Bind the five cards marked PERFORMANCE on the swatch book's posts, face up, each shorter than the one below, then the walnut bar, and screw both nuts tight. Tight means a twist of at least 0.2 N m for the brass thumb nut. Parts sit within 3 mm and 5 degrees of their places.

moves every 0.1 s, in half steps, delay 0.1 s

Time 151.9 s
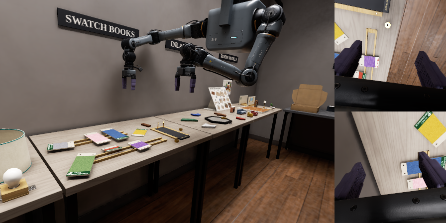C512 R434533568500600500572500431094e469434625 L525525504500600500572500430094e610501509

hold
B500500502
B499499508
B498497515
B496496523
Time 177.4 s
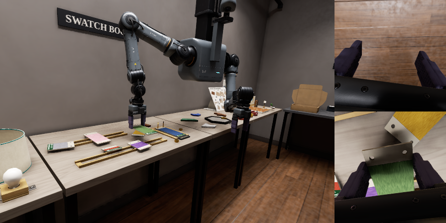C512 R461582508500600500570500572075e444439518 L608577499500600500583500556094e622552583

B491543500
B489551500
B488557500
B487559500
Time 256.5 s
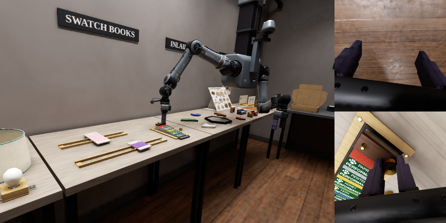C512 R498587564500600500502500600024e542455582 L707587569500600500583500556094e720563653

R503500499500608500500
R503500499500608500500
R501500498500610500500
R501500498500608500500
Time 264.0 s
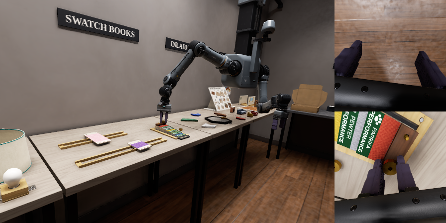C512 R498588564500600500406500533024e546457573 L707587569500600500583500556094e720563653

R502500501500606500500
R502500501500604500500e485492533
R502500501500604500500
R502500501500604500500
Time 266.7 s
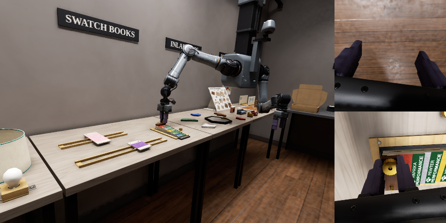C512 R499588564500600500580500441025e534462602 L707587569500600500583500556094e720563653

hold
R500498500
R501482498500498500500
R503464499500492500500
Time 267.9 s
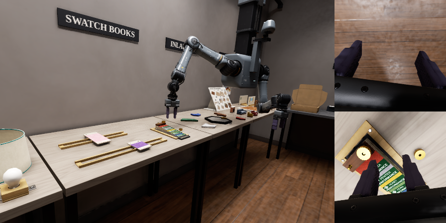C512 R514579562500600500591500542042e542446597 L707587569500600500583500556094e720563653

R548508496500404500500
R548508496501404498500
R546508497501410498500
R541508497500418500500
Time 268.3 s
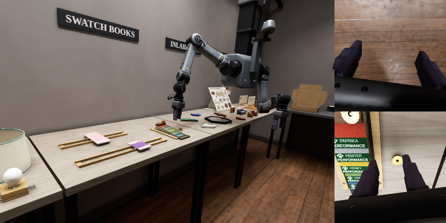C512 R523580561500600500547500588042e544443591 L707587569500600500583500556094e720563653

R530506496498436499500
R521504498498458499500
R509502500500478500500
hold
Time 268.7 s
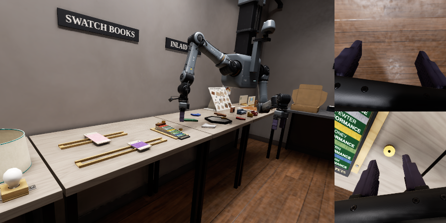C512 R530581560500600500500500600042e547442587 L707587569500600500583500556094e720563653

hold
R500500500
R500502500
R498516499
R496534498
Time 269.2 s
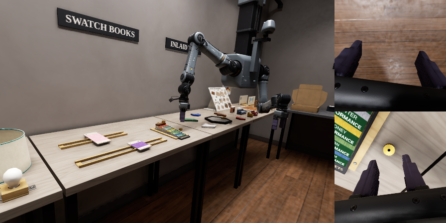C512 R530582560500600500497500600042e546443586 L707587569500600500583500556094e720563653

R498550499
R496556498
R499546497
R498532499
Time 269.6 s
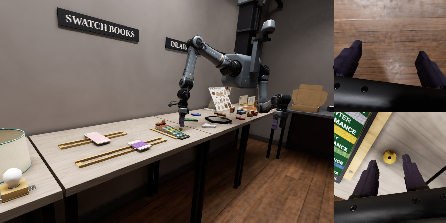C512 R530593560500600500497500600042e544452581 L707587569500600500583500556094e720563653

R498524499
R500520500
R500514500
hold
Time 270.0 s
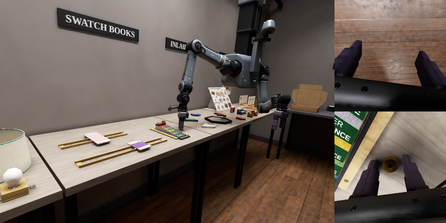C512 R530598560500600500497500600042e543456579 L707587569500600500583500556094e720563653

hold
hold
R502500501500500500471
hold
hold
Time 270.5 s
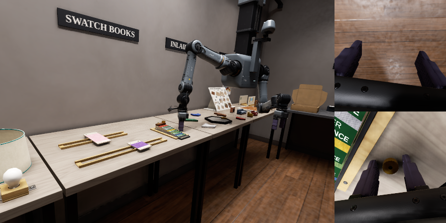C512 R530598560500600500497500600042e543456579 L707587569500600500583500556094e720563653

hold
hold
hold
R498490499
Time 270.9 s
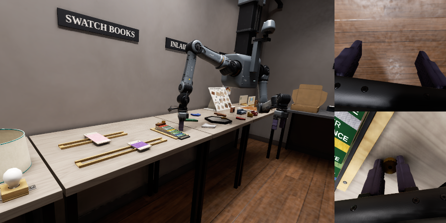C512 R530598560500600500497500600024e543456579 L707587569500600500583500556094e720563653

R498468499
R498440499500498500500
R496412500500492500500
R488410497500472500500e522430534
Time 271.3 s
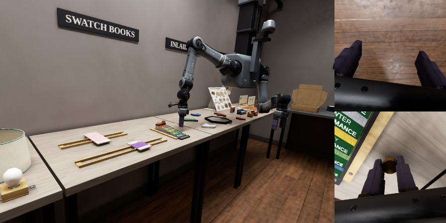C512 R529586560500600500494500600024e546445584 L707587569500600500583500556094e720563653

R472442494500434500500
R459476493500408500500
R456492491500398500500
R458498492500396500500
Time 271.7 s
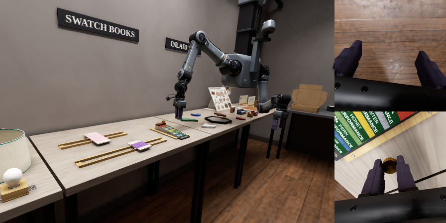C512 R522578558500600500437500578024e549440582 L707587569500600500583500556094e720563653

R458500492500398500500
R456502491500398500500
R455502493500398500500
R455502493500398500500
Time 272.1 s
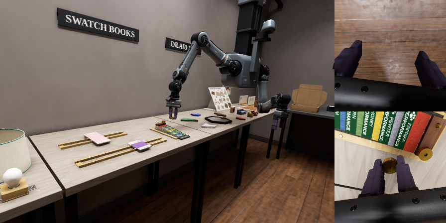C512 R513578557500600500402500520024e551442576 L707587569500600500583500556094e720563653

R456500491500396500500
R458500492500396500500
R458502492497398501500
R455502493498398499500
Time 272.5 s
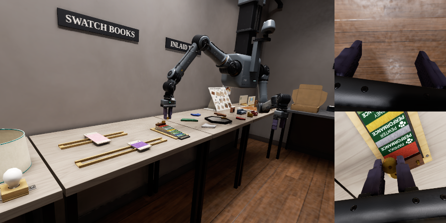C512 R503578555500600500417500444024e552448569 L707587569500600500583500556094e720563653

R455502493500396500500
R456502491499398502500
R458504492499398502500
R459504493500400500500
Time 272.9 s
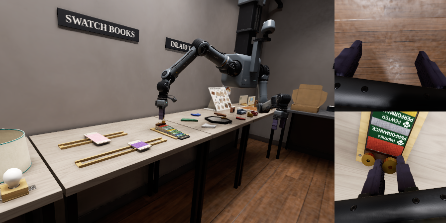C512 R494579553500600499482499402024e552456565 L707587569500600500583500556094e720563653

R461502493500408500500
R468502494500424500500
R477506496500450500500
R488510497499472502500
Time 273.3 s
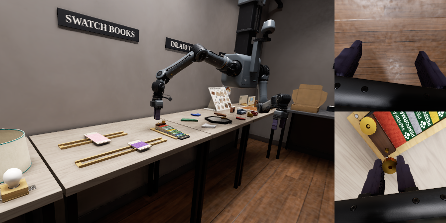C512 R485580552500600500547500412024e549467564 L707587569500600500583500556094e720563653

R496516500
R498514499500498500500
R500508500
hold
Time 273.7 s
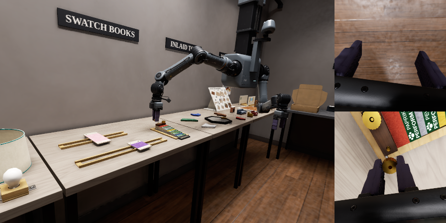C512 R485582552500600500551500414024e548469564 L707587569500600500583500556094e720563653

hold
hold
R509500504
R518502508
R519502511
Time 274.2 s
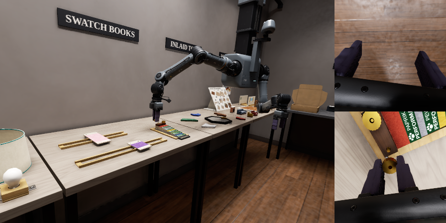C512 R486583552500600500551500414024e549468564 L707587569500600500583500556094e720563653

R517502510
R512504508
R504504502
R498506499
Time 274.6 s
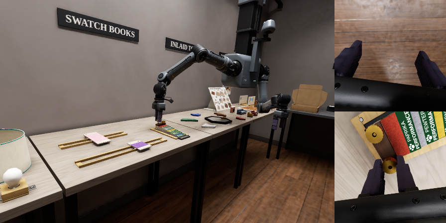C512 R489584554500600500551500414024e550466562 L707587569500600500583500556094e720563653

R498508499
R500510500
R502510501
R502508501
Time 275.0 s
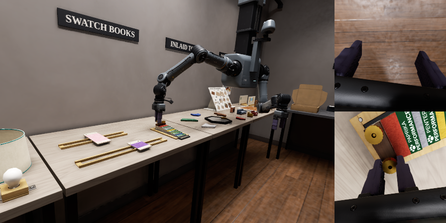C512 R489585554500600500551500414024e550467563 L707587569500600500583500556094e720563653

R500506500
hold
hold
R500502500500546500500
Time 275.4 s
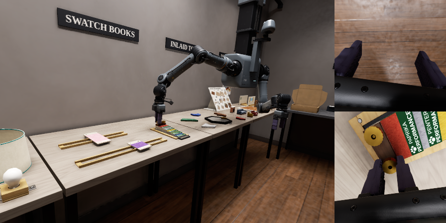C512 R489586554500600500551500414024e549468563 L707587569500600500583500556094e720563653

R500502500500592500500
R500502500500608500500
R500502500500610500500
R500502500500612500500e488488521
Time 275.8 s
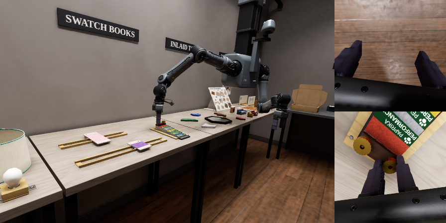C512 R489586554500600500488500401024e548466565 L707587569500600500583500556094e720563653

R501502498500610500500
R499502497500610500500
R499502497500610500500
R501502498500610500500
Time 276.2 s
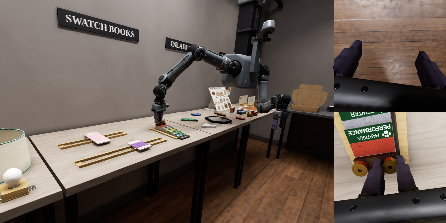C512 R489586554500600500418500442024e546463570 L707587569500600500583500556094e720563653

R500502500500610500500
R500502500500610500500
R500502500500610500500
R500502500500610500500
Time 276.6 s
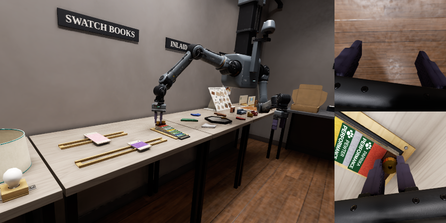C512 R489586554500600500401500512024e544462573 L707587569500600500583500556094e720563653

R500502500500610500500
R500502500500610500500e485498533
R500502500500610500500
R498502499500610500500
